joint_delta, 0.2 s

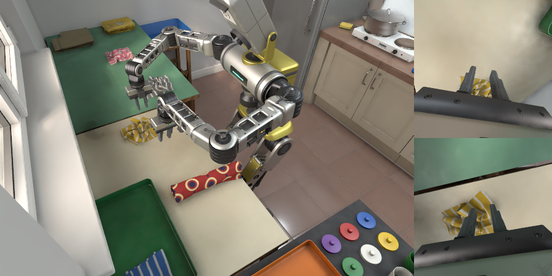R joints 80 65 -88 101 85 -85 -55, 437 -329 87, 0 0 -100, -100 -3 0, 29. L joints 85 14 -88 95 80 -80 -1, 429 -44 122, 11 -18 -98, 99 14 8, 30. Torso joints 375. Base. Camera 645 728 919, -33 -61 -72, -88 47 0

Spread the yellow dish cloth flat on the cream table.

R496498500498493506436500 L487441499450497504510500 B500500500
